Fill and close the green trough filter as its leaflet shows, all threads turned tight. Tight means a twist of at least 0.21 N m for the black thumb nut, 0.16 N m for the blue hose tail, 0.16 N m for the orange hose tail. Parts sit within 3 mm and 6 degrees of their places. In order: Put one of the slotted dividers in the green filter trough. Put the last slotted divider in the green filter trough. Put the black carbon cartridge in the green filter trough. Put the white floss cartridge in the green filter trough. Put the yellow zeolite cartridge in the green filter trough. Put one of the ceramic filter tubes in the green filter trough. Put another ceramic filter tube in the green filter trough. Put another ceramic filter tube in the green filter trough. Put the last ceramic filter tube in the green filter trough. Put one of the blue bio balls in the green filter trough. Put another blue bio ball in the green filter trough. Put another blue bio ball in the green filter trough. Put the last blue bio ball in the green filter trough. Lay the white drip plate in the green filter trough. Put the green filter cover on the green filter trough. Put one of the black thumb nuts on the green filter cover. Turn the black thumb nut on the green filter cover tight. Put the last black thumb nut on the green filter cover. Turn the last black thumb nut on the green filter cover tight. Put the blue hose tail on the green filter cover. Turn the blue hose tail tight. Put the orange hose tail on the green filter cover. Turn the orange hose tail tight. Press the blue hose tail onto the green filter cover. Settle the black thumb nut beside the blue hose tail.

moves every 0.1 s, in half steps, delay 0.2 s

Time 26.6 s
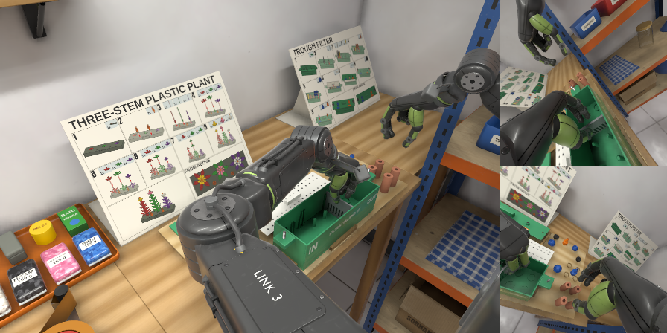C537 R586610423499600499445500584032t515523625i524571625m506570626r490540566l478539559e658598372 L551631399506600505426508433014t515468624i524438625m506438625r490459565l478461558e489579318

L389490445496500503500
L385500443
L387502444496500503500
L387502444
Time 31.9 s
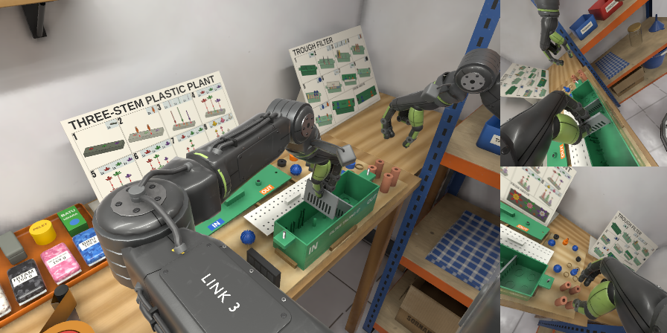C537 R586610423499600499445500584032t515523625i524571625m506570626r490540566l478539559e658598372 L537617385500600499427500432000t515461624i524447626m506446625r490457556l478458551e473567308

L499520497504502497500
L497540496504504493500
L497542496
L499532497
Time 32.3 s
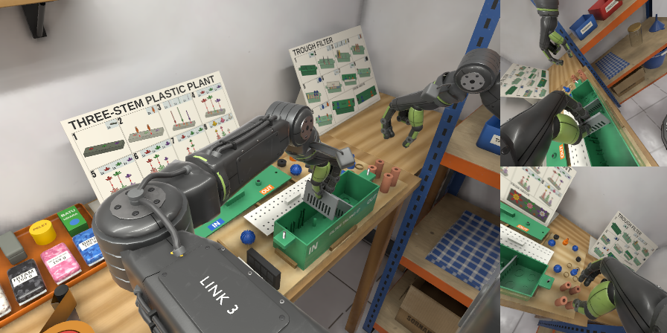C537 R586610423499600499445500584032t515523625i524571625m506570626r490540566l478539559e658598372 L536619385501600500426501432000t515461624i524447626m506446624r490457556l478458551e473569308

L502516496
hold
hold
hold
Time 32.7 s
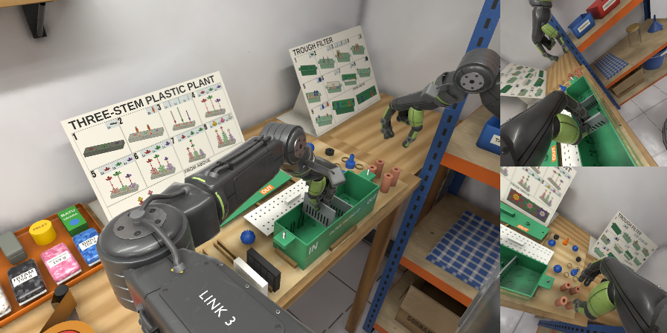C537 R586610423499600499445500584032t515523625i524571625m506570626r490540566l478539559e658598372 L536626385503600501425503433000t515461624i524447626m506446624r490457556l478458551e473574307

L499514497
L499532497
L499540497
L499538497
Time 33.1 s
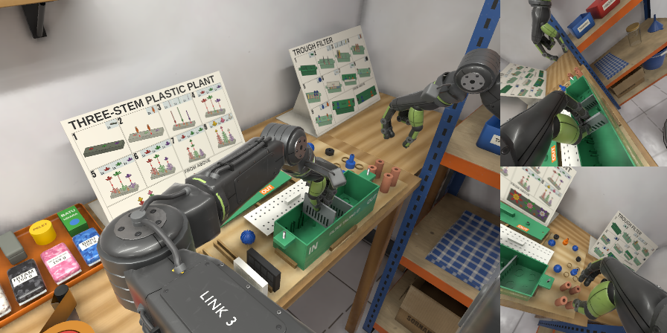C537 R586610423499600499445500584032t515523625i524571625m506570626r490540566l478539559e658598372 L536627385503600501426503433000t515461624i524447626m506446624r490457556l478458551e473575307

L502534496
L502526496
L499512497
L499502497
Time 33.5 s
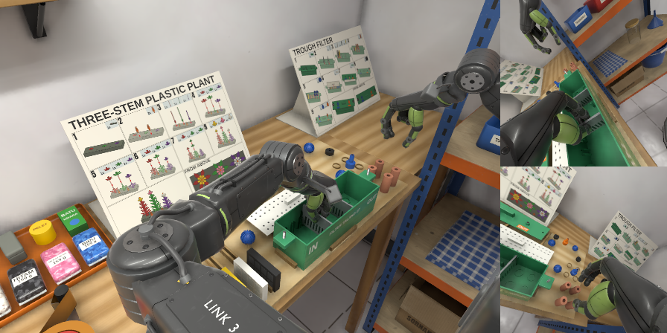C537 R586610423499600499445500584032t515523625i524571625m506570626r490540566l478539559e658598372 L536636385503600501425503433000t515461624i524447626m506446624r490457556l478458551e474580307

hold
hold
Lt500494498i500503499m500502499
Lt501500500i500501500m500501500
Lt500502500i500498500m500498500
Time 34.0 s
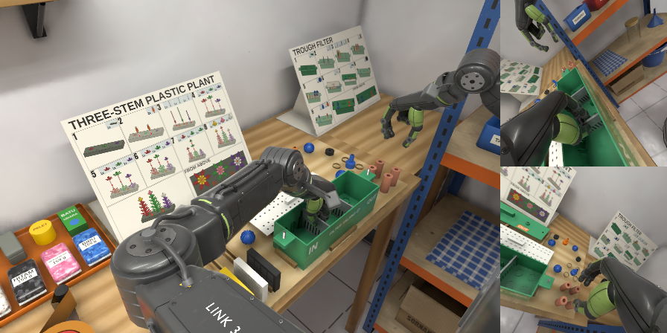C537 R586610423499600499445500584032t515523625i524571625m506570626r490540566l478539559e658598372 L536638385503600501425503433000t515461624i524447626m506446624r490457556l478458551e475582307

Lt500504500i500495500m500496500
Lt500508500i500488500m500490500r500501502l500501501
Lt500508500i500490500r500504503l501503503
Lt500505500i500494500r500501505l500501504
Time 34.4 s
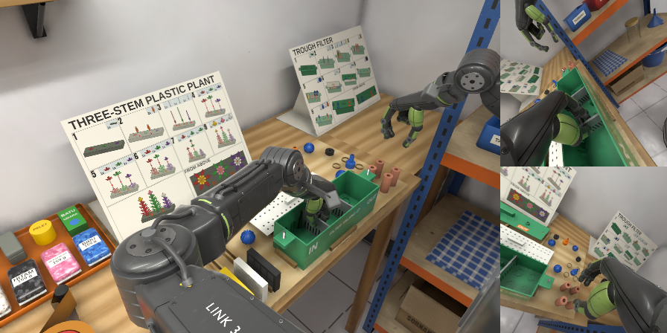C537 R586610423499600499445500584032t515523625i524571625m506570626r490540566l478539559e658598372 L536638385503600501425503433004t515464624i524445626m506445624r490457556l478458551e475582307

Lr500501504l500501503
Lr500499505l500501506
Lr500501505
L499480497e497484501
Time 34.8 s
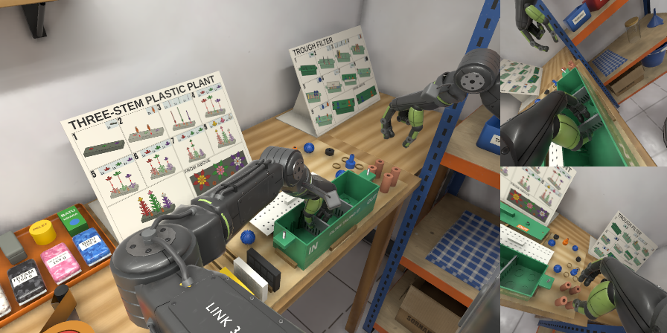C537 R586610423499600499445500584032t515523625i524571625m506570626r490540566l478539559e658598372 L536638385503600501425503433020t515471624i524435626m506436625r490459560l478460554e475581307

L497452496r500500502e494468503
L475434480r500500501e472460485
L438434451
L408438430502498501500
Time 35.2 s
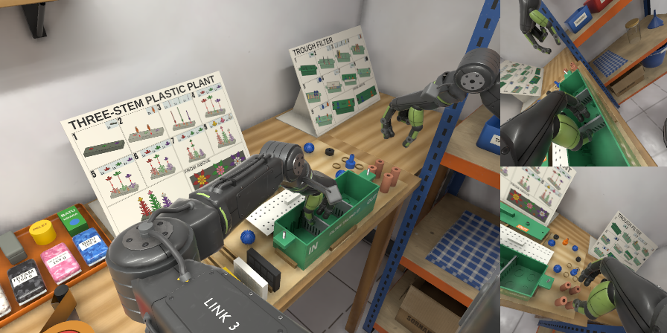C537 R586610423499600499445500584032t515523625i524571625m506570626r490540566l478539559e658598372 L536633385503600501426503433020t515471624i524435626m506436625r490460565l478461559e474578307

L397442422
L397466422500498500500e439484406
L399500425e450500403
L419532440e469520422
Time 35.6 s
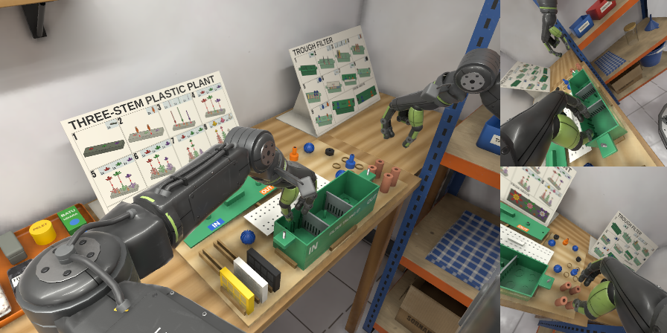C537 R586610423499600499445500584032t515523625i524571625m506570626r490540566l478539559e658598372 L519620372503600503426504433020t515471624i524435626m506436625r490460566l478461559e460572291

L455558465498500499500e489532458
L483556484e500528484
L497530494
L499504497
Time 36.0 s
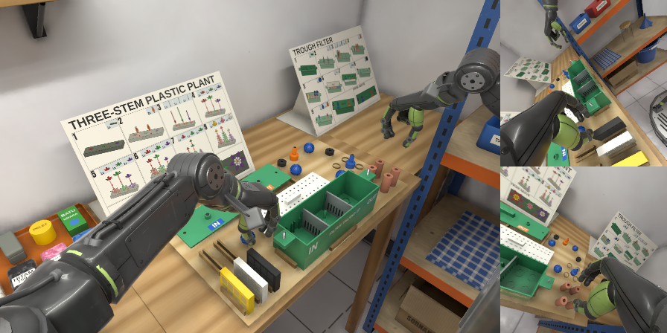C537 R586610423499600499445500584032t515523625i524571625m506570626r490540566l478539559e658598372 L503625360503600503427504432020t515471624i524435626m506436625r490460566l478461559e452574275

hold
hold
L499518497
L499538497
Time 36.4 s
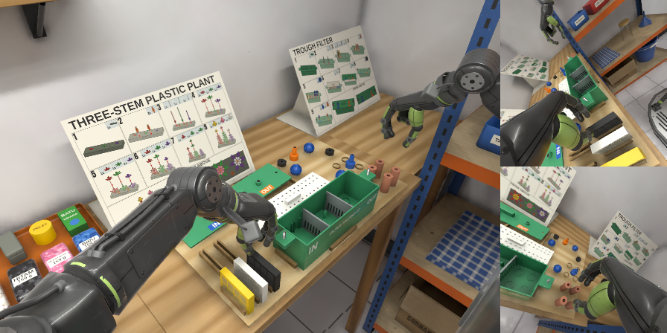C537 R586610423499600499445500584032t515523625i524571625m506570626r490540566l478539559e658598372 L502629360503600502427504432020t515471624i524435626m506436625r490460566l478461559e453576275

L501540498
L501528498
L502514496
L500504496
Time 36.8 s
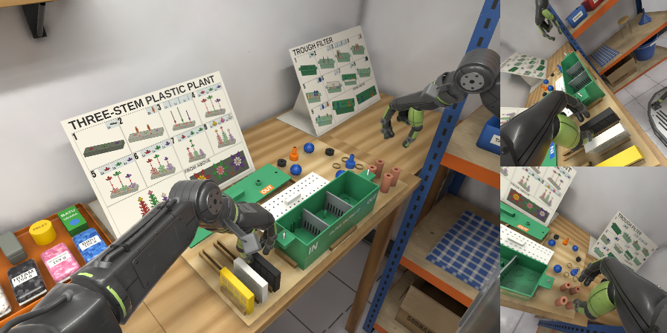C537 R586610423499600499445500584032t515523625i524571625m506570626r490540566l478539559e658598372 L502636360503600502427504432020t515471624i524435626m506436625r490460566l478461559e454580275

hold
hold
Lt500495500i500507499m500504500
hold
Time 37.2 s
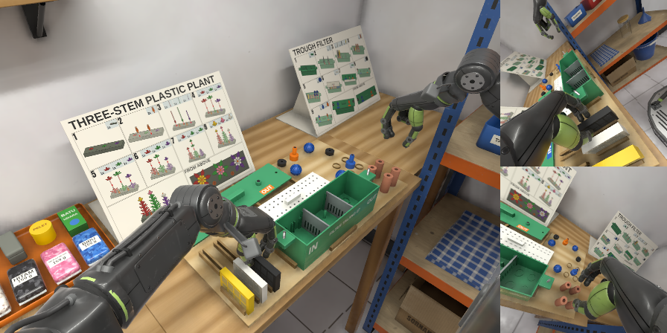C537 R586610423499600499445500584032t515523625i524571625m506570626r490540566l478539559e658598372 L502638360503600502427504432020t515471624i524435626m506436625r490460566l478461559e454581275

Li500506500m500504501
Li500501500m500504500
Lt500501500i499499500m500505500
Lm500503500
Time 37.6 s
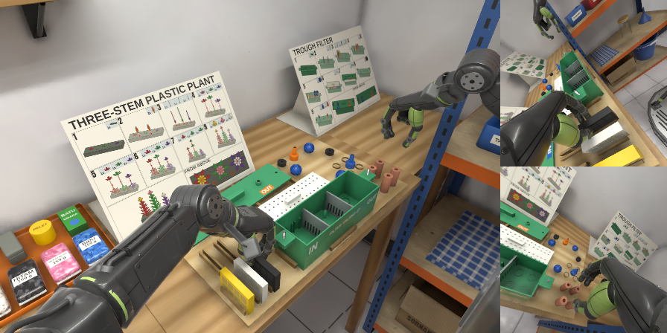C537 R586610423499600499445500584032t515523625i524571625m506570626r490540566l478539559e658598372 L502638360503600502427504432012t515468625i524441626m506440625r490460566l478461559e454581275

Lt500493498i499504499m500502499
Lt501486496i499507498m499503498r500500497l501499498
L499494497t501483495i499509498m499505497
L501470498r500500497l501499497
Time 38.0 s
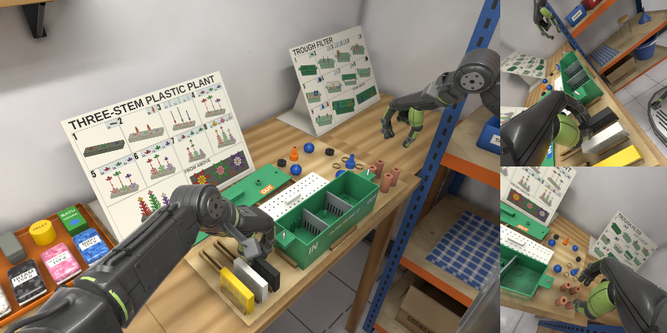C537 R586610423499600499445500584032t515523625i524571625m506570626r490540566l478539559e658598372 L502638360503600502427504432011t515468624i523441625m507442626r490460566l478461559e454581275

L501440498t501486496m500506497r500500497
L501406498i499508497l500500498e491452504
L507384504r500500497l500500498e492436511
L534388530
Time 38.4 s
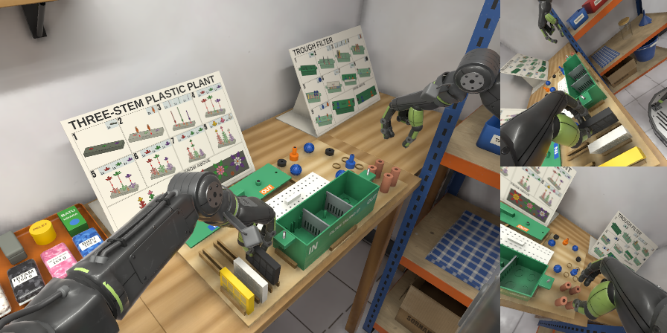C537 R586610423499600499445500584032t515523625i524571625m506570626r490540566l478539559e658598372 L502629360503600502427504432009t515466624i524442626m506442625r490460562l479460556e453578275

L565412556t502486495r500500497l500499498
L586454576
L591492581r500499498l500499498e560488603
L570528560
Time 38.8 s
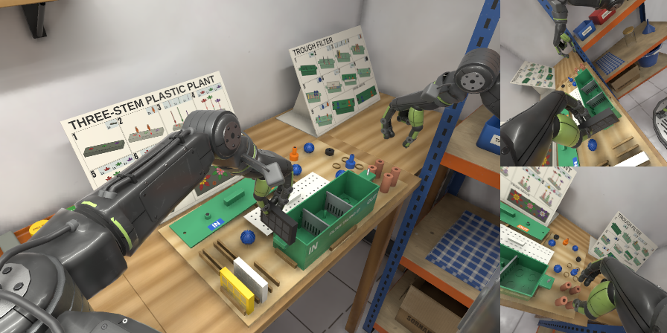C537 R586610423499600499445500584032t515523625i524571625m506570626r490540566l478539559e658598372 L512609369503600502427504432009t515466624i524443625m506442625r491460559l479460554e455566284

L539546533
L513538509r499499499l500499499
L503512499
hold
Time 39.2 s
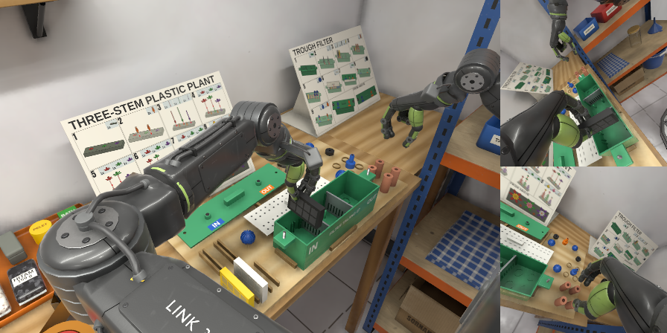C537 R586610424499600499445500584032t515523625i524571625m506570626r490540566l478539559e658598372 L525615380503600501427503432009t515466624i524443625m506442625r491459557l478459552e465567299

Lr500499499l500500499
hold
hold
L499518497498494504500
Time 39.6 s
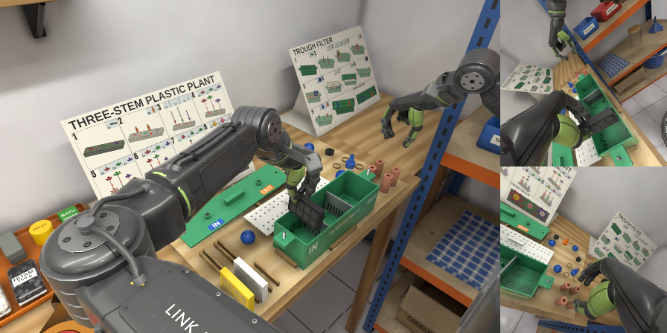C537 R586610423499600499445500584032t515523625i524571625m506570626r490540566l478539559e658598372 L525616380503600502427504432009t515466624i524443625m506442625r490458556l478458551e465568300

L500540500495490504500
L501550498
L501548498
L499540497e505516503
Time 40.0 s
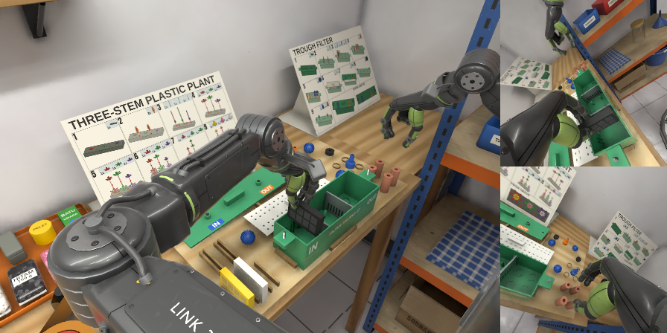C537 R586610423499600499445500584032t515523625i524571625m506570626r490540566l478539559e658598372 L525621381501600500430501429009t515466624i524443625m506442625r490458556l478458551e466570300

L501528498
L499512497
L500504496
L499498497
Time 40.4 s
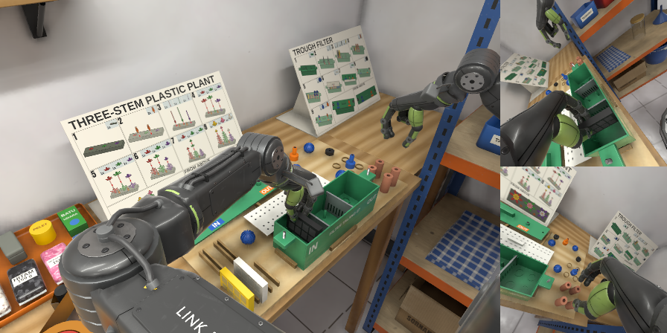C537 R586610423499600499445500584032t515523625i524571625m506570626r490540566l478539559e658598372 L525629381501600500430501429009t515466624i524443625m506442625r490458556l478458551e467573301

hold
L499500497
L499514497
L499528497
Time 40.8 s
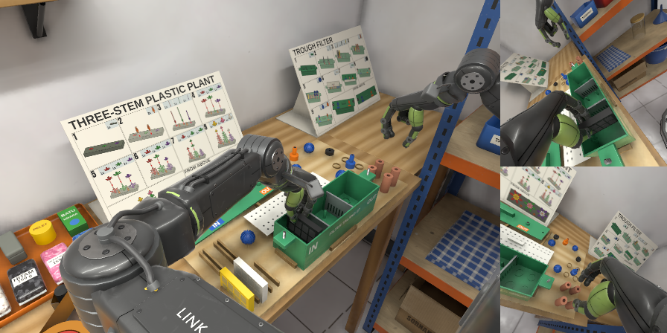C537 R586610423499600499445500584032t515523625i524571625m506570626r490540566l478539559e658598372 L525630381501600500430501429009t515466624i524443625m506442625r490458556l478458551e467574301

L502532496
L502526496
L499514497t503486496i498508497r500499500
hold
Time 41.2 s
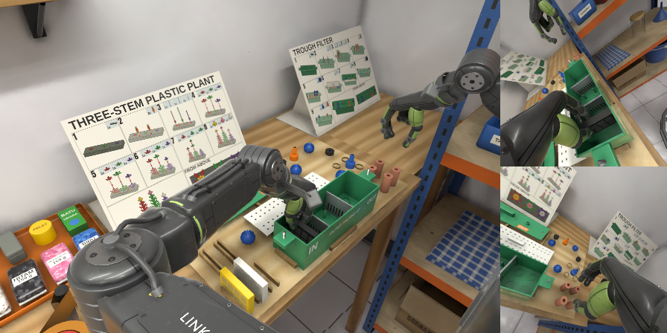C537 R586610423499600499445500584032t515523625i524571625m506570626r490540566l478539559e658598372 L525636381501600500430501429009t515466624i524443625m506442625r490458556l478458551e467577301

hold
Lt502489497i499506498m500504499
Lt501496499i500502499m500501499
Lt500501500i500499500m500499500
Lt500503500i500497500m500497500
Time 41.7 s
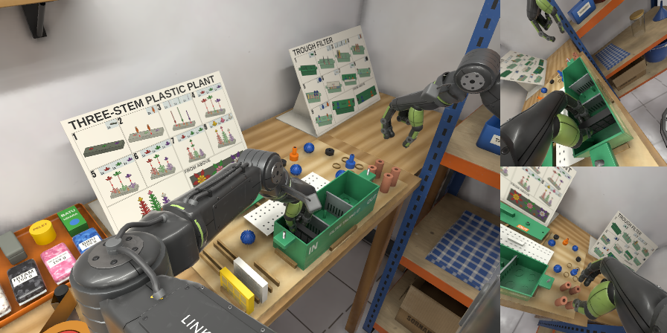C537 R586610423499600499445500584032t515523625i524571625m506570626r490540566l478539559e658598372 L525637381501600500430501429010t515467624i524442625m507441625r490457556l478458551e468578300

Lt500504500i500496500m500496500
hold
Lt500501500i500496500r500501502l500501501
Lm500499500r500502506l501503503
Lm500499500r500501504l500501504
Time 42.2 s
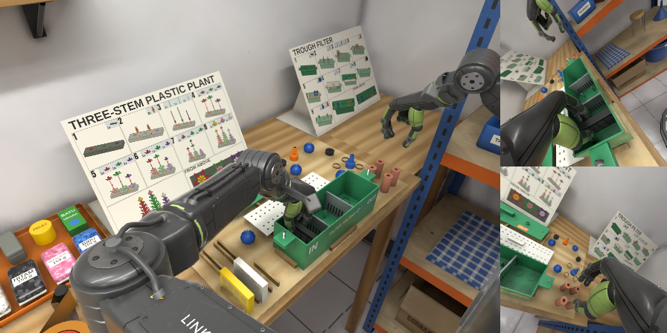C537 R586610423499600499445500584032t515523625i524571625m506570626r490540566l478539559e658598372 L525637381501600500430501429017t515471624i524439625m507437625r490457556l478458551e468578300

Lr500503504l501501503
L501492498r500502504l501500506
L499466497
L497434494
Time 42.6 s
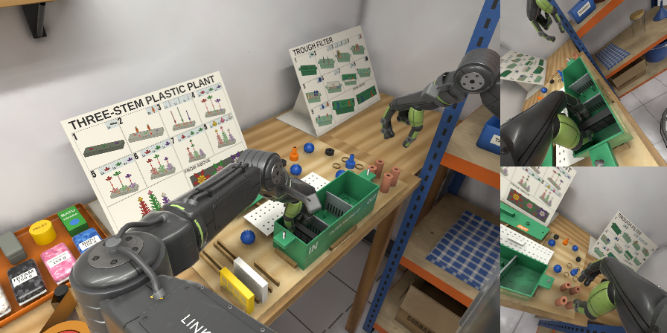C537 R586610423499600499445500584032t515523625i524571625m506570626r490540566l478539559e658598372 L525637381501600500430501429019t515471624i524436625m507436625r490459561l478460554e468578300

L480416473r500500502
L460414449500502500500e457450457
L435444422500504500500r500499501e443466424
L421480403500504500500e443492403
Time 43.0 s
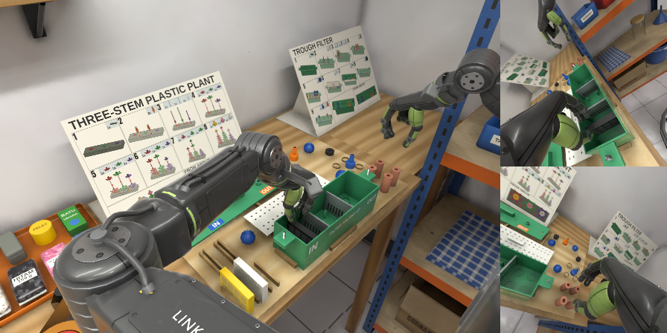C537 R586610424499600499445500584032t515523625i524571625m506570626r490540566l478539559e658598372 L523625379501600500430501429019t515471624i524436625m507436625r490461565l479461559e465573298

L414512394498504499500e447510387
L420530400498504499500e460514392
L444548427497504501500e478524422
L468554458e493528458
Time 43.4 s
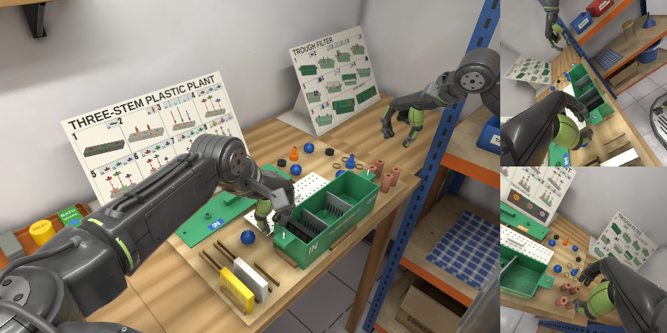C537 R586610423499600499445500584032t515523625i524571625m506570626r490540566l478539559e658598372 L507619361501600501428501431019t515471624i524436625m507436625r490460566l479460559e453569278

L489540483e500522484
L497514494e500506496
hold
hold
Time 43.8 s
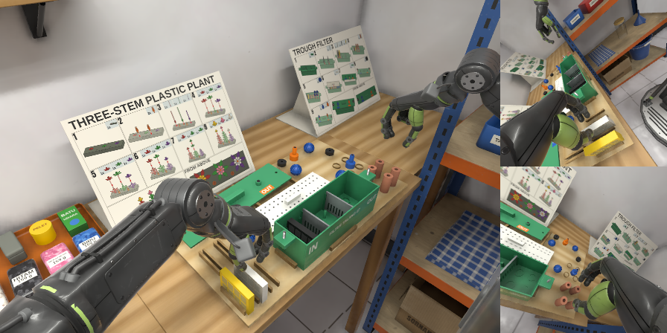C537 R586610423499600499445500584032t515523625i524571625m506570626r490540566l478539559e658598372 L499629350501600500427500432019t515471624i524436625m507436625r490460566l479460559e450574267

L501518498
L502536501
L503540499
L501528498
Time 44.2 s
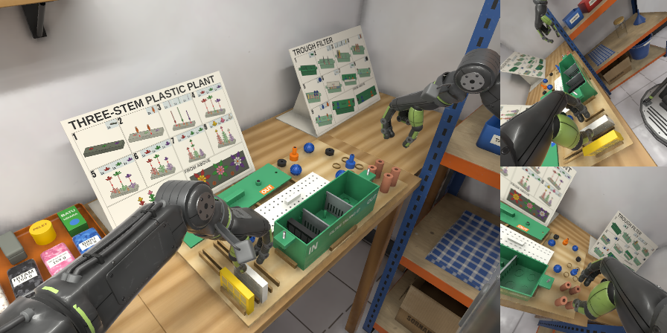C537 R586610423499600499445500584032t515523625i524571625m506570626r490540566l478539559e658598372 L499631350500600500427500432019t515471624i524436625m507436625r490460566l479460559e450574267

L502516496
hold
L499498497
hold
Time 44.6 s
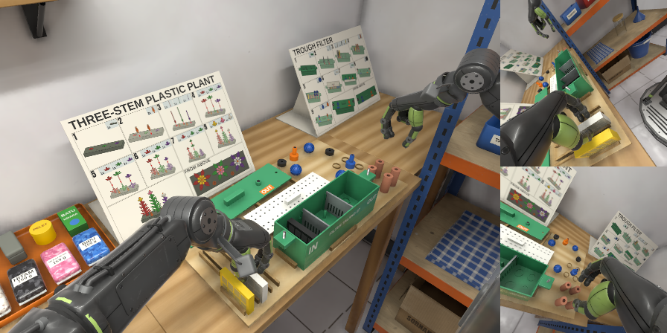C537 R586610423499600499445500584032t515523625i524571625m506570626r490540566l478539559e658598372 L499638350500600499427500432019t515471624i524436625m507436625r490460566l479460559e451578267

Lt500495500i500505500m500505500
hold
Lt500495500i500505500m500505500
Li500505500m500505500
Li500501500m500501500
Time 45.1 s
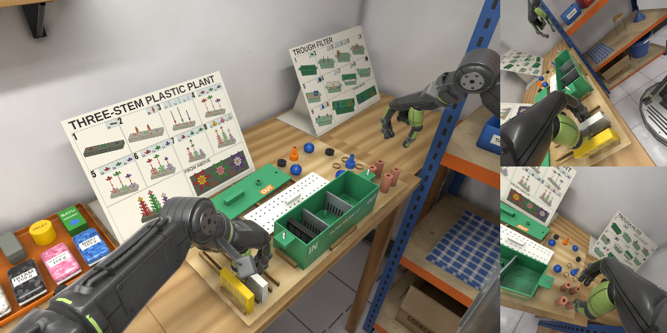C537 R586610423499600499445500584032t515523625i524571625m506570626r490540566l478539559e658598372 L499638350500600500427500432013t515467625i524439625m507439625r490460566l479460559e451578267

Lt500493498i499503499m499503499r500500499l500500499
Lt501486495i499504498m499504497r500500497l500500497
Lt501484494i499506497m499506496
L501494498t501486495i499507497r500500497
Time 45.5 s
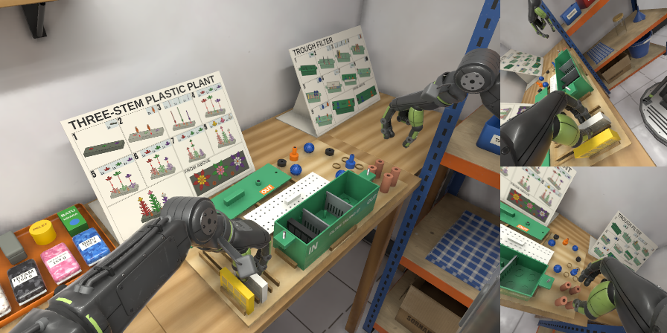C537 R586610423499600499445500584032t515523625i524571625m506570626r490540566l478539559e658598372 L499637351500600500427500432011t515467625i524441626m507441626r490460566l479460559e451578267

L501472498t501486496i498508498m500508497r500500497l501499498
L501446498l501499498
L505414503r500500497l500499498e493456508
L517396514e496444520
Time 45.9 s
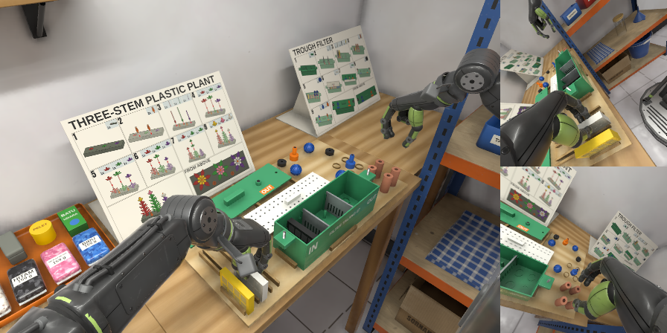C537 R586610423499600499445500584032t515523625i524571625m506570626r490540566l478539559e658598372 L500636351500600500427500432009t515465624i524441625m506441625r490460562l479460556e451577267

L545404538i499508497r500499497l500500498
L571426561
L587452579l500499498
L589476580r499499498l500499498e550480604
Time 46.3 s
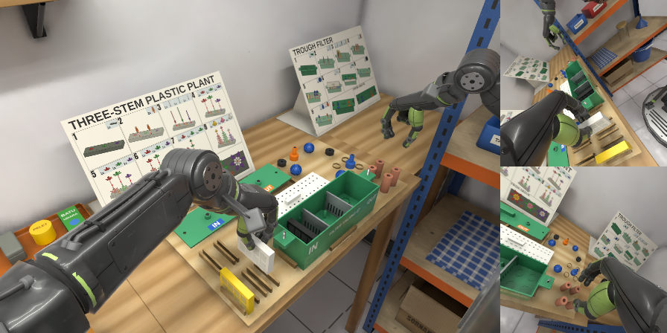C537 R586610423499600499445500584032t515523625i524571625m506570626r490540566l478539559e658598372 L504617355500600500427500432009t515465624i523441626m507441625r491460559l479459554e451567273

L567510557
L538534530
L513530509r500498499
hold
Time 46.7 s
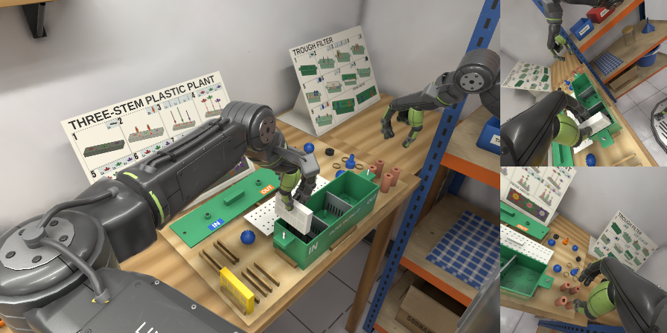C537 R586610424499600499445500584032t515523625i524571625m506570626r490540566l478539559e658598372 L521611371500600499427499432009t515466624i523442625m507441625r490458556l478458551e460563293

hold
L502500496
L502502496
L501516498500498500500
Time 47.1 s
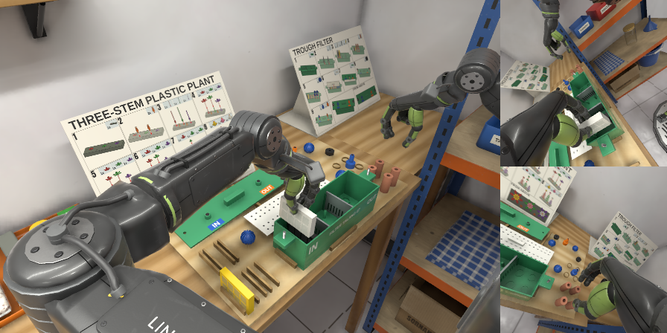C537 R586609423499600500445500584032t515523625i524571625m506570626r490540566l478539559e658598372 L523615372500600500427500432009t515466624i523442625m507441625r490457556l478458551e461566295

L499532497500496500500
L499544497
L499546497
L501540498
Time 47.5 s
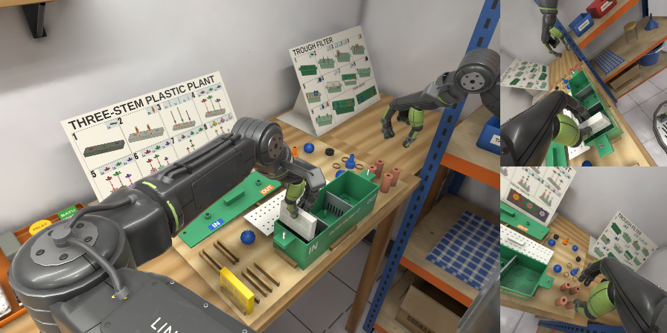C537 R586610423499600499445500584032t515523625i524571625m506570626r490540566l478539559e658598372 L523619372500600499428500431009t515466624i523442625m507441625r490457555l478458551e461568295

L501528498500500500500
hold
L500502496
hold
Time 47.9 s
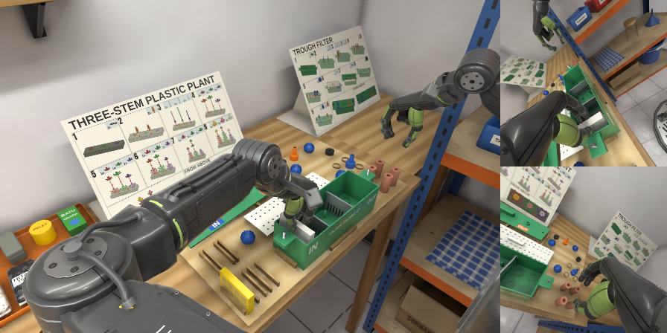C537 R586610423499600499445500584032t515523625i524571625m506570626r490540566l478539559e658598372 L523628373501600499428500431009t515466624i523442625m507441625r490457555l478458551e462573295

hold
Lt501489497i499505499m499506498
Lt500496499i500502499m500502499
Lt500501500i500499500m500499500
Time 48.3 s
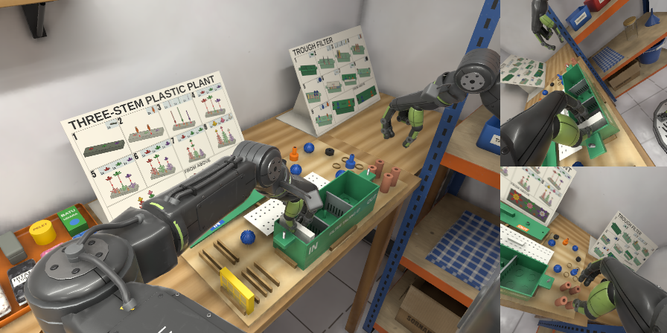C537 R586610423499600499445500584032t515523625i524571625m506570626r490540566l478539559e658598372 L523629372501600499428500431009t515466624i523442625m507441625r490457555l478458551e462573295

Lt500503500i500497500m500497500
L499498497t500505500i500496500m500496500
Lt500505500
Lt500505500
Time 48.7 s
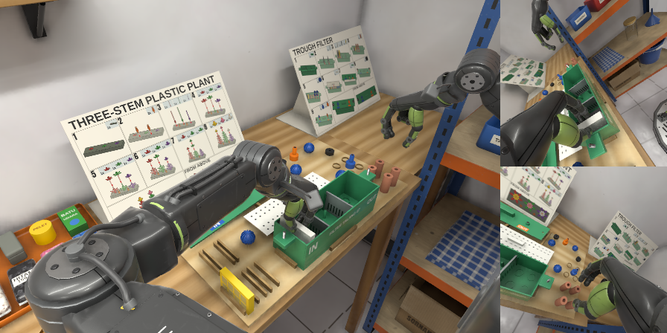C537 R586610423499600499445500584032t515523625i524571625m506570626r490540566l478539559e658598372 L523629372501600499428500431013t515467624i524439626m507439626r490457555l478458551e462573295

Lt500505501
Lt500506501
hold
L497494494t500505501
